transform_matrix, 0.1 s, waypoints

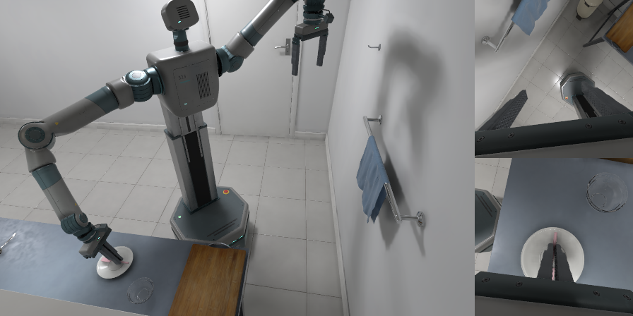R 423 -614 33, 24 25 -94, 71 -70 0, 5. L 516 322 637, 0 0 -100, 0 -100 0, 128. Camera 1262 -504 1070, -66 41 -63, 57 82 -6
right matrix: 0.662 0.710 0.239 0.423 0.666 -0.704 0.247 -0.614 0.344 -0.004 -0.939 0.033; gripper: 0.005
left matrix: 1.000 0.001 -0.001 0.516 0.001 -1.000 0.001 0.322 -0.001 -0.001 -1.000 0.637; gripper: 0.128

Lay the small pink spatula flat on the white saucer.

right matrix: 0.662 0.711 0.237 0.423 0.668 -0.704 0.243 -0.613 0.340 -0.003 -0.941 0.032; gripper: 0.006
left matrix: 1.000 0.001 0.000 0.516 0.001 -1.000 -0.001 0.323 0.000 0.001 -1.000 0.637
